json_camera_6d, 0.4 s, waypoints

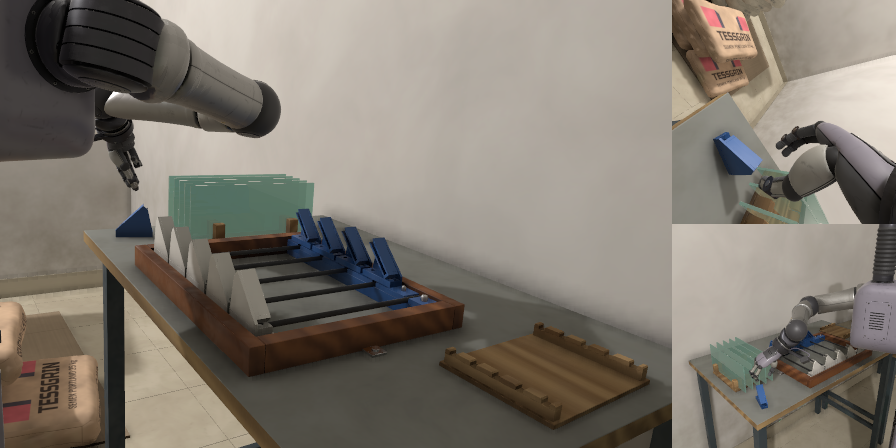R -408 -83 1153, 30 88 37, -41 -23 88, 38, tips 13 14 105, 20 65 106, 6 65 105, -8 34 55. Base. Camera 1113, 7 -97 -22
{"arm": {"position": [-0.408, -0.083, 1.153], "rotation": [-0.862, 0.414, -0.293, -0.410, -0.228, 0.883], "gripper": 0.038, "thumb": [0.013, 0.014, 0.105], "index": [0.020, 0.065, 0.106], "middle": [0.006, 0.065, 0.105], "ring": [-0.008, 0.034, 0.055]}, "base": [0.000, 0.000, 0.000]}

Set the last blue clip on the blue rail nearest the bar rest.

{"arm": {"position": [-0.427, -0.068, 1.162], "rotation": [-0.895, 0.394, -0.208, -0.314, -0.228, 0.922], "gripper": 0.038, "thumb": [0.014, 0.014, 0.104], "index": [0.020, 0.065, 0.106], "middle": [0.006, 0.065, 0.105], "ring": [-0.008, 0.034, 0.055]}, "base": [0.000, 0.000, 0.000]}
